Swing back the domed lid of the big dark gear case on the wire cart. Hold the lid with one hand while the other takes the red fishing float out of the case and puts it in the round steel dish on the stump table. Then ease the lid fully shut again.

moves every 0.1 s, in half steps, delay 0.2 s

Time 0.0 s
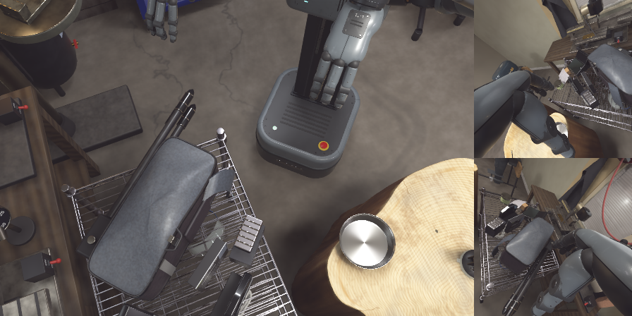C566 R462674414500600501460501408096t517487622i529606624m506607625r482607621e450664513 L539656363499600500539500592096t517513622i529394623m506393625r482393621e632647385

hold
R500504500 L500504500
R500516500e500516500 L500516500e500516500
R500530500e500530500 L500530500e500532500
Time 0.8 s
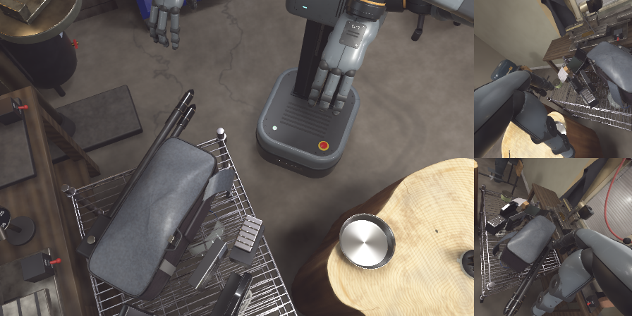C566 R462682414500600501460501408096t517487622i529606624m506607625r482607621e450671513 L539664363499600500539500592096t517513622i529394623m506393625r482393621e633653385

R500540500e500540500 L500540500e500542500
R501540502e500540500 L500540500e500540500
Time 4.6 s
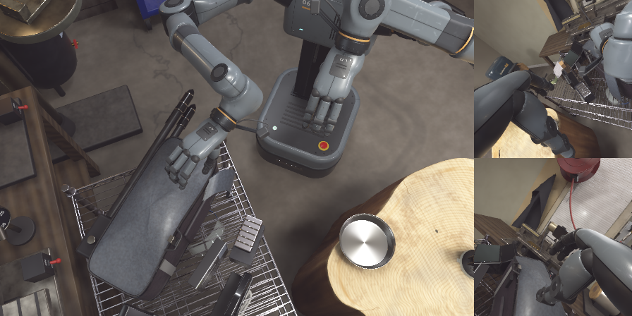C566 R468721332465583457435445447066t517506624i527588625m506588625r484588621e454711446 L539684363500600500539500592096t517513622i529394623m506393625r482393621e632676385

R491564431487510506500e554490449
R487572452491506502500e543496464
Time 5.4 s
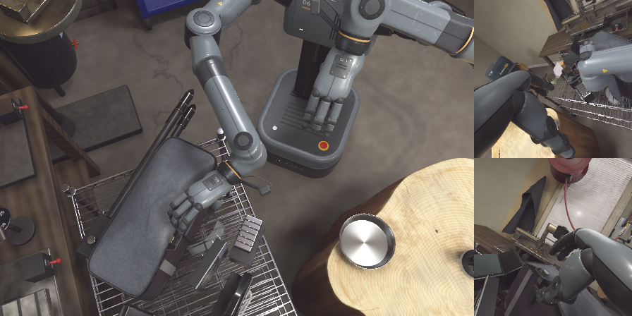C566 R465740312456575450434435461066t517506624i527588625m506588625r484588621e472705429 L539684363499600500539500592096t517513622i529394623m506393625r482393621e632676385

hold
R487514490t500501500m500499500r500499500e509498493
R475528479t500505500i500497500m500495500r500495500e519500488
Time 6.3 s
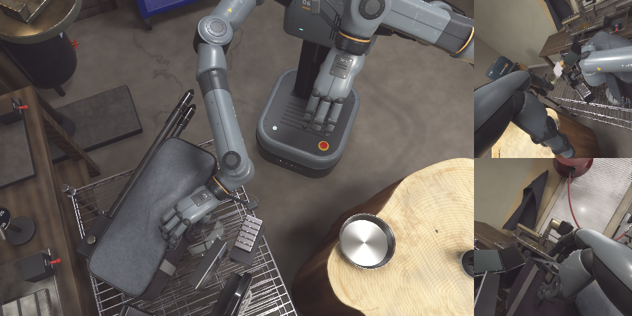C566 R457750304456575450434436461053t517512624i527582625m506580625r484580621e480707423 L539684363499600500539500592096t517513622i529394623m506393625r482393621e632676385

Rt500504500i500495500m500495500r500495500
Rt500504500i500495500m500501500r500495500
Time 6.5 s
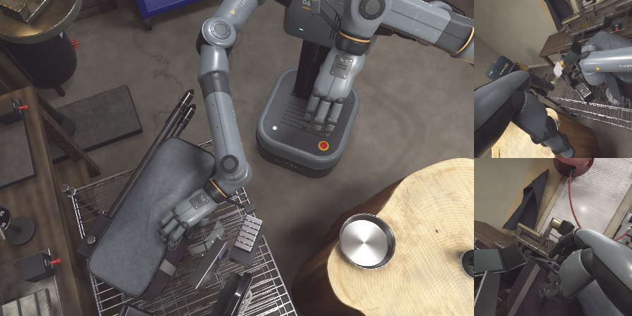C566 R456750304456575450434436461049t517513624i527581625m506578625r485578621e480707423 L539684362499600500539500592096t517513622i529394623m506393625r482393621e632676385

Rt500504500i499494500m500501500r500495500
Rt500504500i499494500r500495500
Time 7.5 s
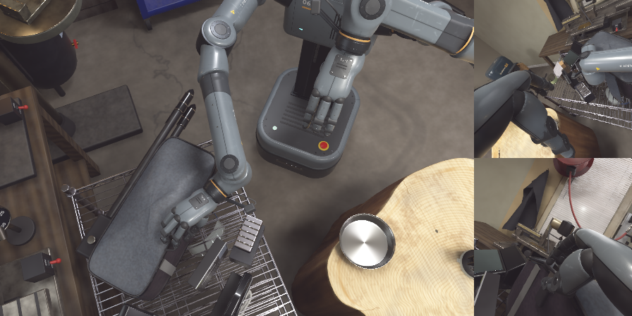C566 R457750304456575450434435461028t517526624i525564626m506578625r486563621e480707423 L539684363499600500539500592096t517513622i529394623m506393625r482393621e632676385

Rt500505500r500494500
Rt500505500r500499500
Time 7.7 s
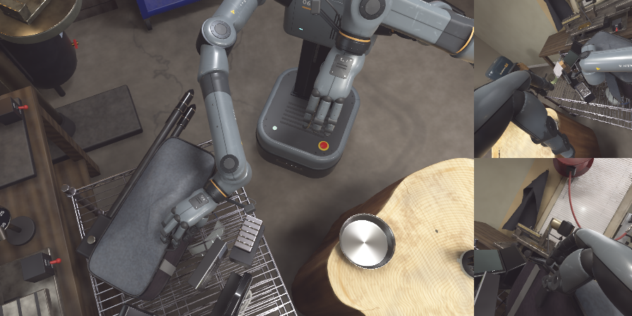C566 R456750304456575450434435461025t517529624i525564625m506578625r486559621e480707423 L539684363499600500539500592096t517513622i529394623m506393625r482393621e632676385

Rt500505500r500500499
Rt500505500
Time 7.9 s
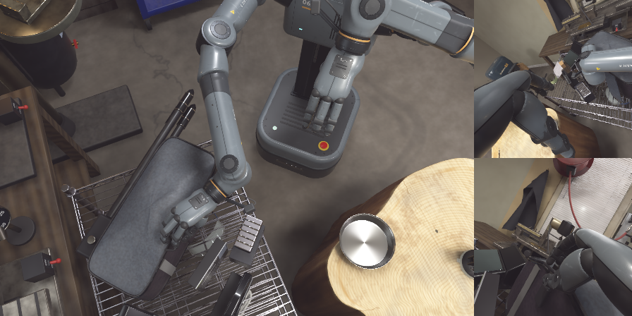C566 R456750304456575450434435461022t517533624i525564625m506578625r486558622e480707423 L539684363499600500539500592096t517513622i529394623m506393625r482393621e632676385

Rt499505500
Rt499505500
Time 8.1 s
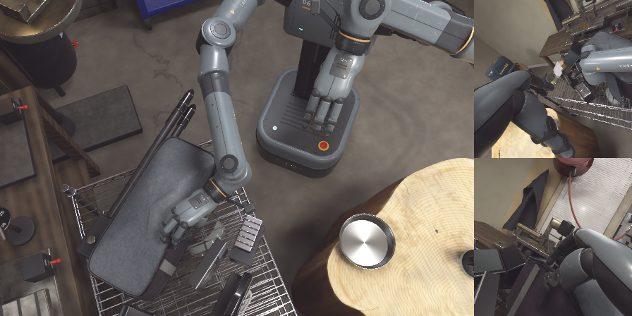C566 R456750304456575450434435461020t517535624i525564625m506578625r486558621e480707423 L539684363499600500539500592096t517513622i529394623m506393625r482393621e632676385

Rt500505500
R500498500t501506498i500496499m500498499r499506500 Lt500497501i500503501m500503500r500503500
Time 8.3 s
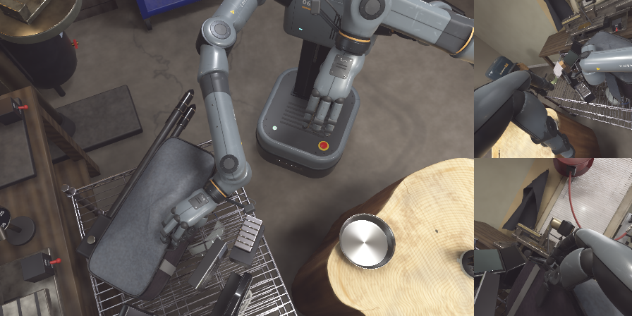C566 R456750304456575450434435461017t517537624i525564625m506578625r486559621e480707423 L539684363499600500539500592096t517513622i529394623m506393625r482393621e632676385

R498492501499500496500t502513495i499491498m500495499 Lt500492502i499508501m500509500r501509500
R497484502497500492500t503520491i499487496m500492499e495484504 Lt500489501i499511501m500512500r501512500
R495474504493500488500t501513494i499491497m500495499e492476506 Lt500489501i499512500m500512500r501512500
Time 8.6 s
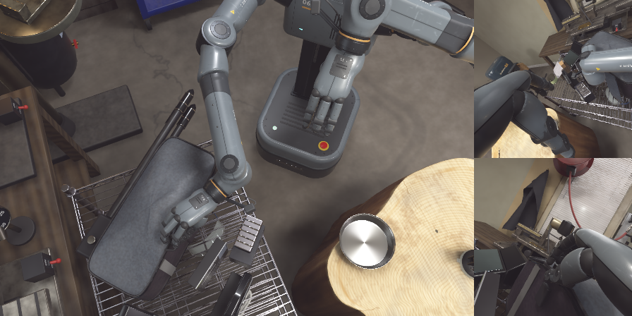C566 R457750304456575450434435461016t517539624i525564625m506578625r486560621e480707423 L539684363499600500539500592096t517512622i529395624m506394625r482394621e632676385

R494466505492500483500t501514494i499491497m500495499r500500499e486476511 Lt500491500m500506500r501506500
R495462504491500482500t502516493i499490497r500499499 Lt500490501i500505501m500503500r501506500
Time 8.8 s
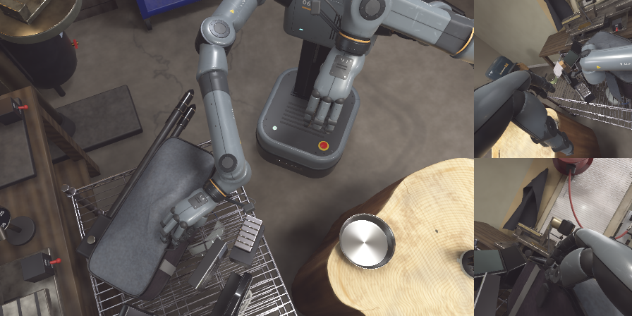C566 R456749304458575449432437462012t517541623i525562625m506577624r486564621e480706424 L539685362499600500539500592087t517505624i528402625m506401625r483401621e632676385

R500464503491500479500t502514494i499491497r500498499 Lt500499500i500502500m500502500r500502500
R501464502491498479500t501513495i499492497m500496499r500499500 Lt500498500i500502500m500501500r500504500
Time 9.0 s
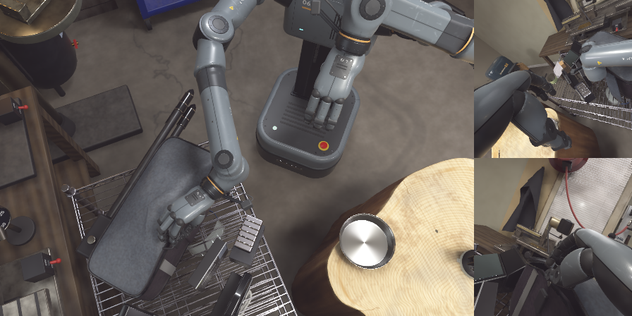C566 R456746304462576447429440465012t517541623i525562624m506576624r486565621e478703425 L539684362499600500539500592075t517499624i528409625m506407625r483407621e632676385

R500462500491498479500t501512495 Lt500486500i499509500m500505500r500502500
R497460502490500477500i499493498 Lt500500499i500501500m500503500
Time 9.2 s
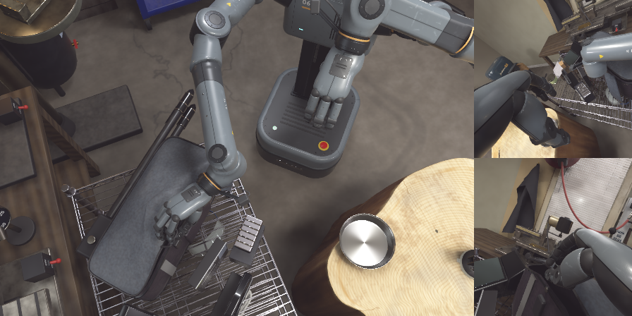C566 R455742304468576444424444467012t517541623i525562624m506576624r486564620e476702426 L539684363499600500539500592069t517495624i527410625m506408625r484410621e632676385

R491458505487500474500t502512495 Lt500496500i500503500m500503500
R486458508488498471500 Lt500506499i500496499
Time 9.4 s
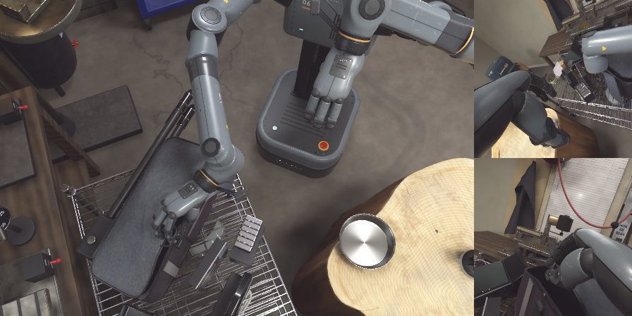C566 R455738304474576441420449469012t516541623i525561624m506576624r486564620e474700428 L539685363499600500539500592065t517493624i527413625m506409625r484411621e632676385

R479458512488498471500 Li500498500
R471458515485500468500
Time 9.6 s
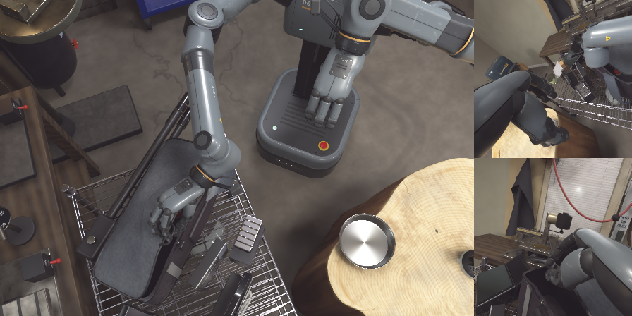C566 R455733305481575437415455471012t516541623i525561624m506576624r486564621e472699430 L539684362499600500539500592062t517491624i527414625m506411625r484412621e632676385

R465456520484500467500t503513495r500499500 Lt500502500i500499500
R459458522484498467500t503512496
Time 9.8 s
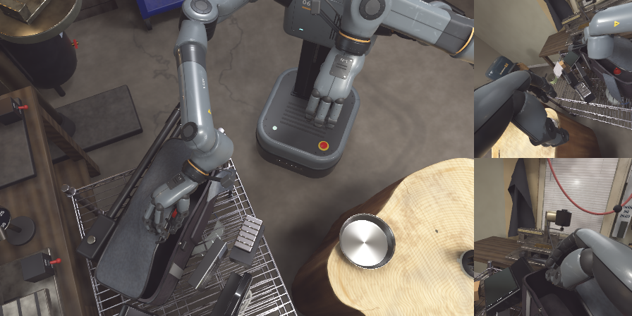C566 R453729305489574433411463473012t516541623i525561624m506576624r486564621e469698433 L539685362499600500539500592064t517493624i527413625m506412625r484412621e632676385

R454464526485498468500t503513495e460514539
R453470527485500468500t504515494i499492497m500495499
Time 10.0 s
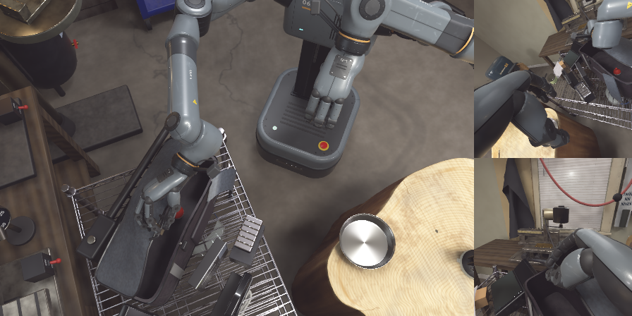C566 R449724307498570429407473475011t516541622i525561624m506576624r486564621e465697436 L539685362499600500539500592065t517494623i527412625m506412625r484412621e632676385

R454476526486500470500t504517493i499490496m500494498
R457480526486500473500r500501500
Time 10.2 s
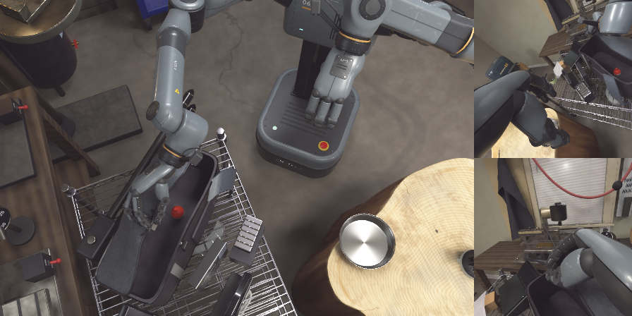C566 R445720309507565425404483476011t516541623i525561624m506577624r486563621e461698441 L539684362499600500539500592066t517495623i527412625m506412625r484412621e632676385

R461484528487502474500m500494499
R465488530490502477500t503517493
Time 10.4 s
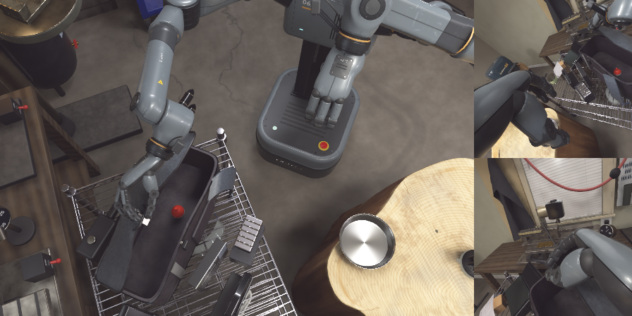C566 R440716312514560421403492477011t517541623i525561624m506576624r486563621e457700444 L539684362499600500539500592066t517495624i527412625m506412625r484412621e632676385

R471492531491504479500 L497502500
R479496535492504481500r500499500 L482514494499506498500
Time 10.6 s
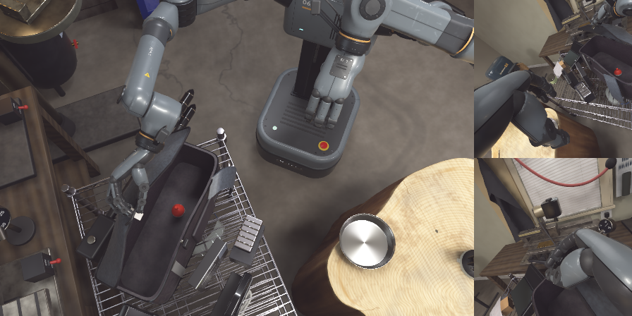C566 R436714315519554418402501478010t517542622i525561624m506576624r486563621e455701447 L539685362499600500539500592066t517495624i527412625m506412625r484412621e632676385

R484500535492504483500 L464528487499514498500
R487500536492506483500 L447542481499522496500
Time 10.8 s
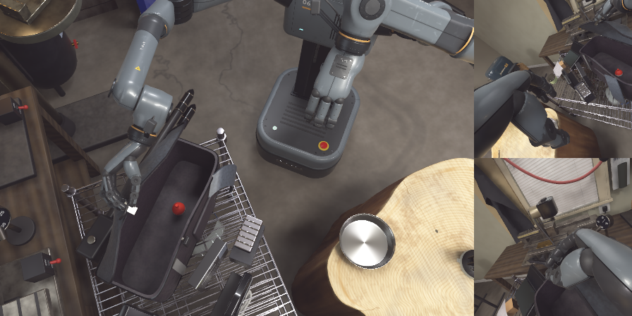C566 R433712318521549415402507479010t517542622i525561624m506577624r486564621e452702451 L539685362499600500539500592066t517495624i527412625m506412625r484412621e632676385

R489502537494508482500 L436552477499526496500
R489504541492508483500 L428558473499528496500
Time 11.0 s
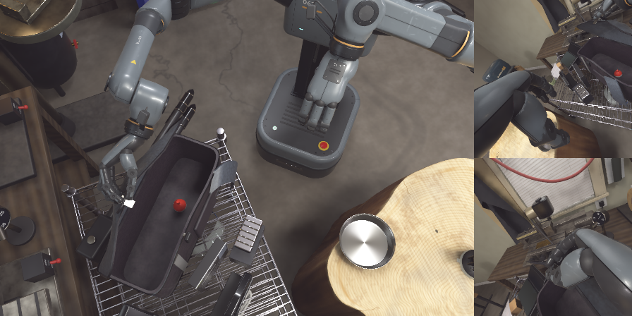C566 R431711322523543413403514481010t517542622i525561624m506577624r486563621e449702457 L534689360501600499546500589066t517495624i527412625m506412625r484412621e628678383

R492506545492506483500 L423562474499530496500
R492508545492506483500t503515494m500492498r500501500 L421562474498532497500
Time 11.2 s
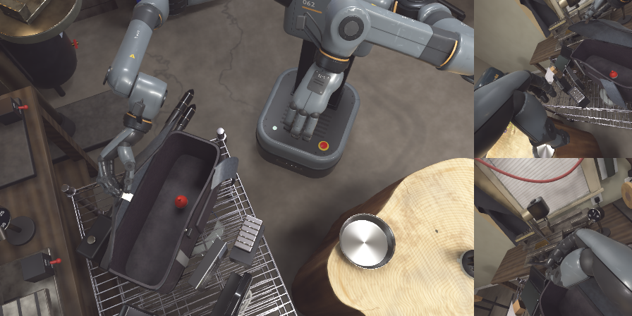C566 R430711325523540411403518484010t517543622i525561624m506577624r486563621e448702459 L528693358502600499553499585066t517495624i527412625m506412625r484412621e625679381

R492510545492508483500 L422562472498532497500e448526485
R493512543492508483500 L422562472498532497500e443526489
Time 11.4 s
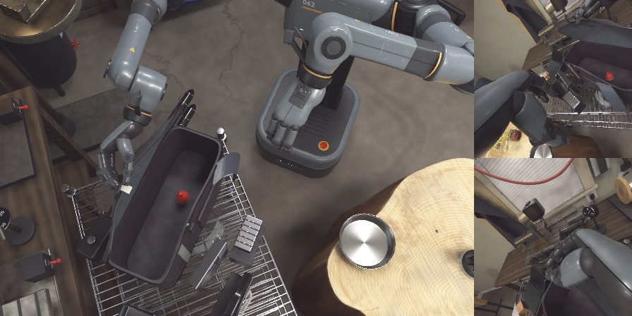C566 R429710330522535409404523485009t517543622i525560624m506577624r486563621e446702465 L520700355505600499562498578066t517495624i527412625m506412625r484412621e619683379

R493514543492506483500 L422562472498532497500e440532491
R491518543492506481500i499493498r500499500 L421564474498530497500e432534495
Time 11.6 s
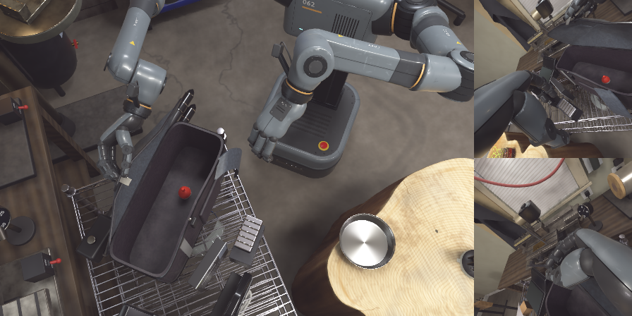C566 R428710335521530407405528487009t517542622i525560623m506577624r486563621e445702470 L511707352506600498571497570066t517495624i527412625m506412625r484412621e613685377

R489520541492506481500 L419562475498528497500e427532501
R490524539492504483500 L417560482498524497500e425532508
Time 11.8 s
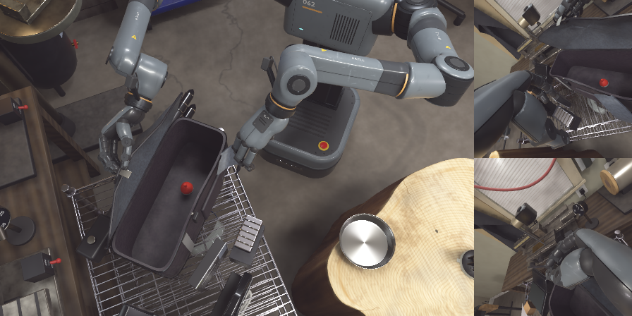C566 R427710339520525405406532488009t517542622i525559623m506577624r486564621e443702475 L503714349508600496579496561066t517495624i527412625m506412625r484412621e606689376

R489526534493504485500 L416558490498520497500e421528516
R487530528495502484500 L419552500497514500500
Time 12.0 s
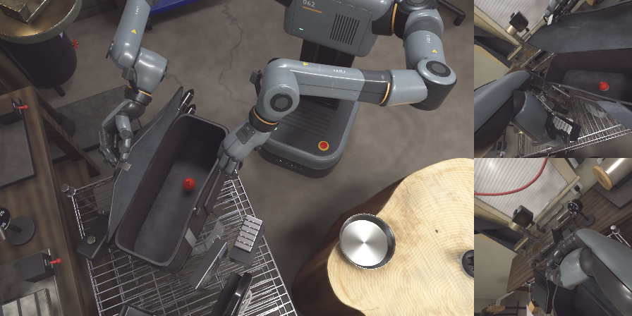C566 R426710344519519404408538489009t517542623i525558623m506577624r486563621e443702479 L494720346509599495585495552066t517495624i527412625m506412625r484412621e598692376

R486530521496500485500 L425546505
R487532516497500487500t502518492i499493497m500494499r500501500 L441536509498502501500
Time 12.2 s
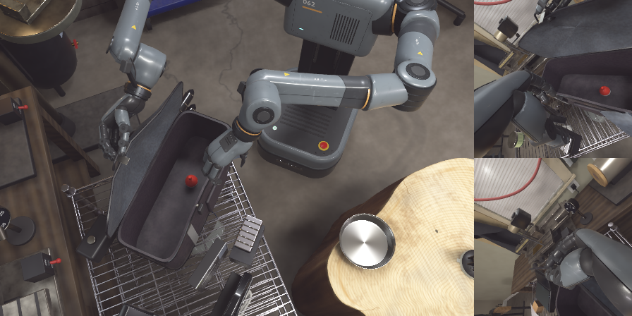C566 R425710347518514403410541489009t518542623i525558623m506577624r486563621e442702484 L485727345510599494589493545066t517495624i527412625m506412625r484412621e588695378

R489530509499500488500 L458524508
R495530504 L477510503
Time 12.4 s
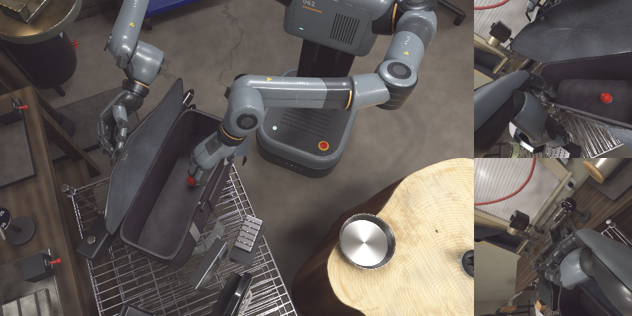C566 R423710350519509402412546487009t518542623i525559623m506576624r486563620e442702487 L475733346510599493590494542066t517495624i527412625m506412625r484412621e578699382

R501528502
L499500498
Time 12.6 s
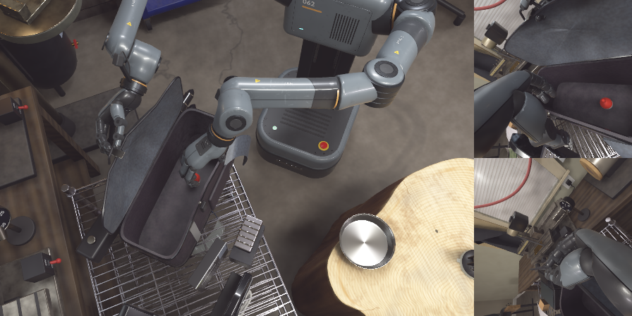C566 R421711351519506402413548487009t518542623i525559623m506577624r486563620e442702488 L472735347510599493591494542066t517495624i527412625m506412625r484412621e576700383

hold
hold
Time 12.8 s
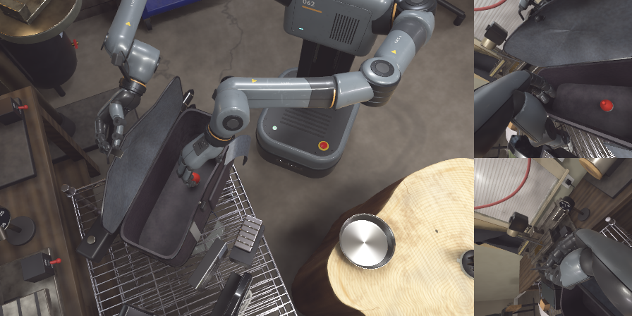C566 R421711351519506402413548486009t518542623i525559623m506577624r486563620e442702488 L471735347510599493591494542066t517495624i527412625m506412625r484412621e575700384

hold
L498502497
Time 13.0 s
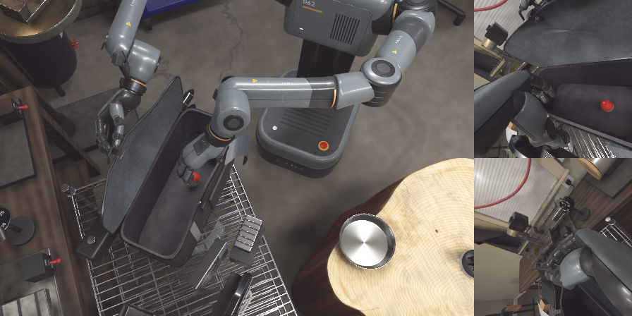C566 R421711351519506402413548486009t518542623i525559623m506577624r486563620e442702488 L471735347510599493590494542066t517495624i527412625m506412625r484412621e575700384

hold
hold
L496504501t500499500i500501500
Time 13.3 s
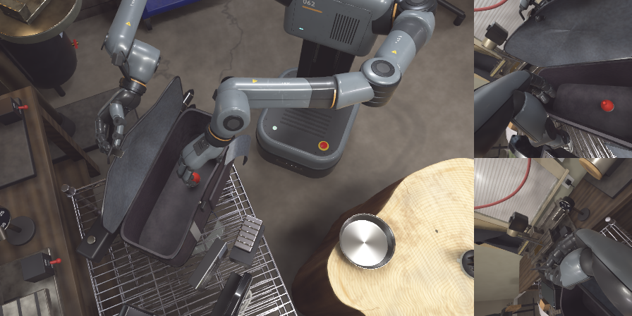C566 R421711351519506402413548487009t518542623i525559623m506577624r486563620e442702488 L471735347510599493590494542066t517495624i527412625m506412625r484412621e575700384

R504524499 L484514512t500497500i500502500m500501500r500502500
R503520500 L473528527499498498500t500489500i500506500m500503500
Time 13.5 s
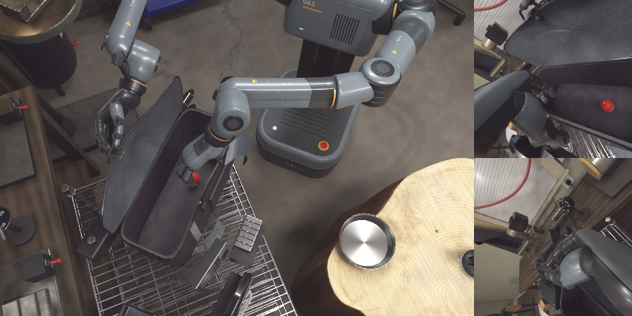C566 R421711351519506402413548487009t518542623i525559623m506577624r486563620e442702488 L471735347510599493591494542066t517495624i527412625m506412625r484412621e575700384

R502516499 L460544539498496497500t500497500i500502500m500501500
R500512500 L450556550499496496500t500501500m500501500
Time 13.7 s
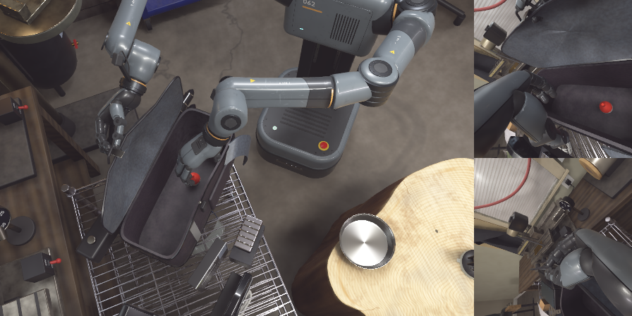C566 R422710351519506402413548487009t518542623i525559623m506577624r486563620e442702488 L468738350510599492590494543061t517491624i527414625m506413625r484413621e572701385

R500510500 L453570547500496497500i500498500e458522531
R500508500 L462582535499496498500
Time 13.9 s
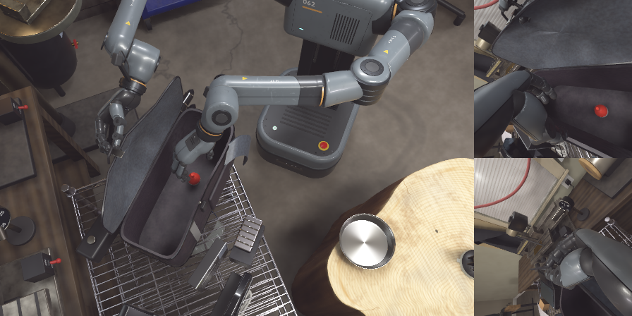C566 R421710351519507402413548487009t518542622i525559623m506577624r486563620e442702488 L465743354511599492590493544057t517489624i527416625m506414625r484413621e570702386

L475590520
R504508499 L488596507
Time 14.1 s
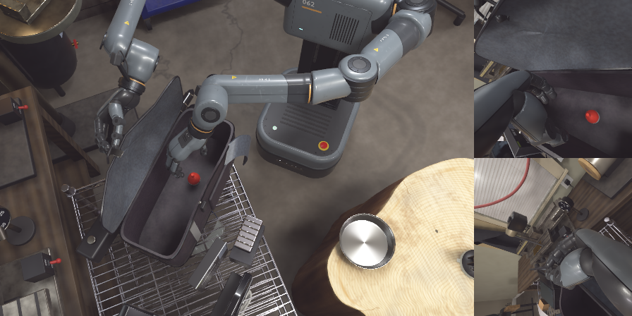C566 R421710351518507402414549487009t518543622i525559623m506577624r486563620e442702488 L459753360513599492589492546061t517492624i527415625m506414625r484413621e563707392

L494594499
L494588499
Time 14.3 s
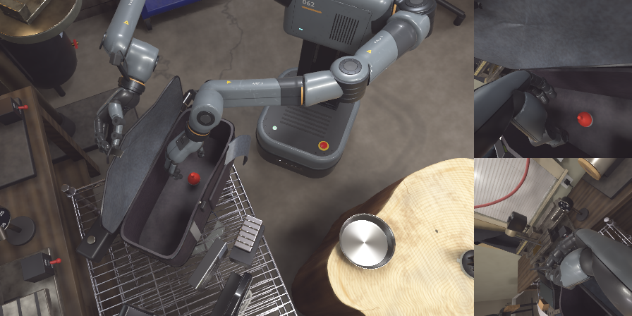C566 R421710351519507402414549487009t517543622i525559623m506577624r486563620e442702488 L457764360513599492588492546061t517492624i527414625m506414625r484413621e561712393

L496570498
L497552500
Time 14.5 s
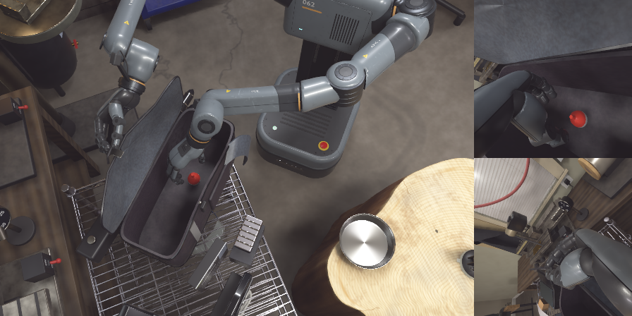C566 R421710351519508402414549487009t517543622i525559623m506577624r486563620e442702488 L456774360513599492588492546061t517492624i527414625m506414625r484413621e560718394

L499528498e497508505
hold
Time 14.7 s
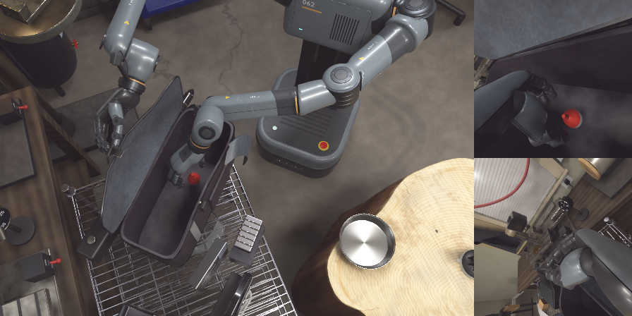C566 R421710351519507402414549487009t517543622i525559623m506577624r486563620e442702488 L456779360513599492588492546061t517492624i527414625m506414625r484413621e560720394

L500500500
hold
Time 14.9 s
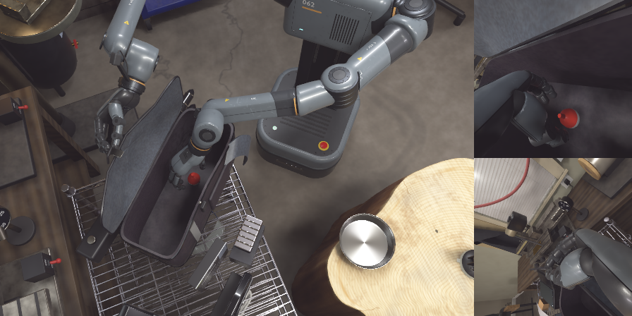C566 R421710351519507402414549487009t517543622i525559623m506577624r486563620e442702488 L456781360513599492588492546061t517492624i527414625m506414625r484413621e559721395

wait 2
L501500502
hold
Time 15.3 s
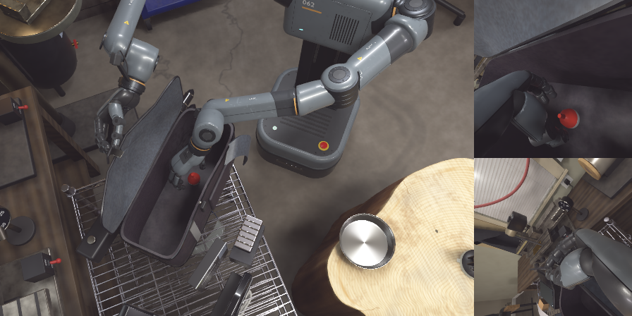C566 R421710351519507402414549487009t517543622i525559623m506577624r486563620e442702488 L456781360513599492588492546061t517492624i527414625m506414625r484413621e559721395

L503498500
hold
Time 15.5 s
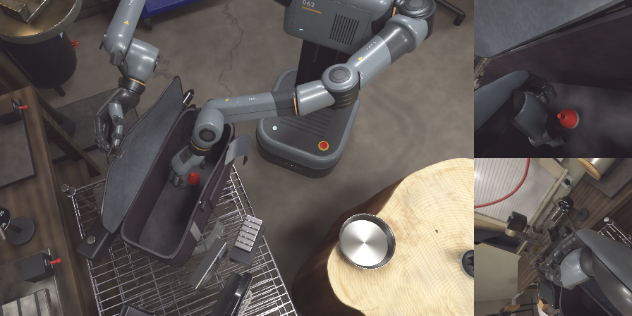C566 R421710351519507402414549487009t517543622i525559623m506577624r486563620e442702488 L456781360513599492588492546061t517492624i527414625m506414625r484413621e559721395

hold
hold
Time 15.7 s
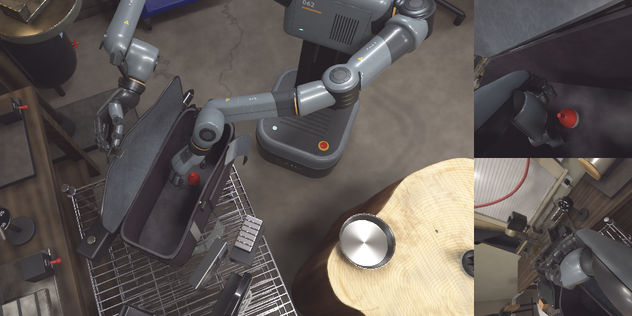C566 R421710351519507402414549487009t517543622i525559623m506577624r486563620e442702488 L456781360513599492588492546061t517492624i527414625m506414625r484413621e560720394

L502520499t500495500i500505500m500505500r500505500
L500540497e495514509
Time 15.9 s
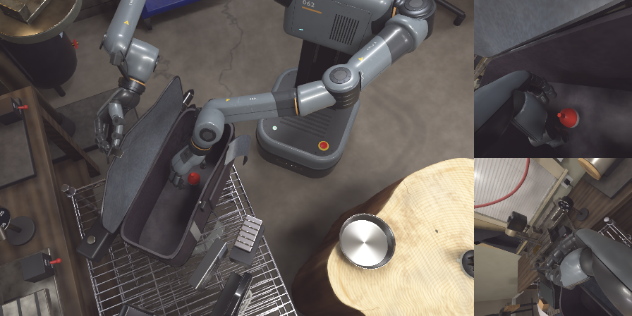C566 R421710351519507402414549487009t517543622i525559623m506577624r486563620e442702488 L456781360513599492588492546061t517492624i527414625m506414625r484413621e560720394

L500546497t500495500i500505500m500505500r500505500e491510512
L502540499t500496500i500505500m500505500r500505500
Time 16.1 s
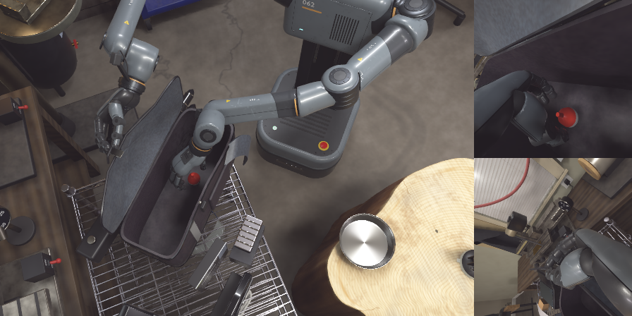C566 R421710351519507402414549487009t517543622i525559623m506577624r486563620e442702488 L456785360513599492588492546054t517489624i527418625m506417625r484417621e559722395

Rt504517492r500499500 L502536499t500496500i500505500m500505500r500505500
L500532500t500496500i500505500m500505500r500505500
